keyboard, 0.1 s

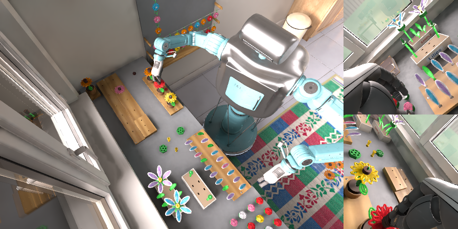R -120 1086 827, 0 100 0, -44 0 -90, 0, tips 14 41 124, 23 47 125, 6 49 125. L 404 1045 202, 0 100 0, 79 0 61, 28, tips 15 -25 124, 24 -68 126, 6 -68 125. Base. Camera 1248, -3 88 47, 100 3 0

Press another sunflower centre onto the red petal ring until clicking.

R> f1 L> x1
